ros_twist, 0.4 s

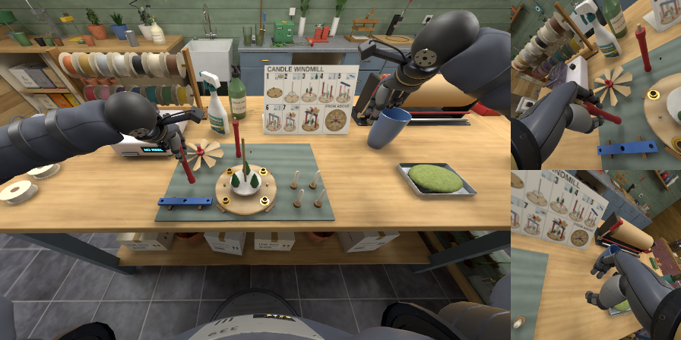R 548 -358 260, 0 0 -100, 87 -50 0, 35, tips 15 22 124, 24 72 125, 6 72 125, -10 41 66, -21 39 59. L 507 200 172, 0 0 -100, -98 -21 0, 12, tips 15 -34 125, 24 -61 125, 7 -61 125, -9 -40 63, -21 -39 57. Base. Head -3 49. Camera 128 -3 523, 66 -3 -75, -5 -100 0

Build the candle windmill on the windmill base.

right_twist: {linear: {x: 0.000, y: 0.000, z: 0.000}, angular: {x: 0.00, y: 0.00, z: 0.00}}
right_gripper: {position: 0.035}
right_thumb: {thumb_x: 0.000, thumb_y: 0.000, thumb_z: 0.000}
right_index: {index_x: 0.000, index_y: 0.000, index_z: 0.000}
right_middle: {middle_x: 0.000, middle_y: 0.000, middle_z: 0.000}
right_ring: {ring_x: 0.000, ring_y: 0.000, ring_z: 0.000}
right_little: {little_x: 0.000, little_y: 0.000, little_z: 0.000}
left_twist: {linear: {x: -0.026, y: -0.189, z: 0.035}, angular: {x: -0.01, y: 0.00, z: 0.01}}
left_gripper: {position: 0.000}
left_thumb: {thumb_x: 0.000, thumb_y: 0.000, thumb_z: 0.000}
left_index: {index_x: 0.000, index_y: 0.000, index_z: 0.000}
left_middle: {middle_x: 0.000, middle_y: 0.000, middle_z: 0.000}
left_ring: {ring_x: 0.000, ring_y: 0.000, ring_z: 0.000}
left_little: {little_x: 0.000, little_y: 0.000, little_z: 0.000}
cmd_vel: {linear: {x: 0.000, y: 0.000}, angular: {z: 0.000}}
head: {pan: 0.00, tilt: 0.00}
